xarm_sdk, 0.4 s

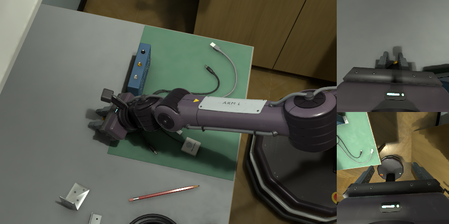R 503 -91 1052, 0 0 -100, 0 -100 0, 110. L 746 375 798, 70 -8 -71, -12 -99 0, 30. Camera 496 846 1834, 7 -46 -88, -96 -26 6
right.set_servo_cartesian([503.3, -90.9, 1051.9, 179.9, 0.1, 0.0])
right.set_gripper_position(850)
left.set_servo_cartesian([746.1, 375.4, 797.7, 179.9, -44.9, -6.8])
left.set_gripper_position(229)

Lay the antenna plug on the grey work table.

right.set_servo_cartesian([503.2, -90.9, 1051.9, 180.0, 0.0, 0.0])
left.set_servo_cartesian([745.2, 375.0, 820.0, 180.0, -45.0, -6.9])
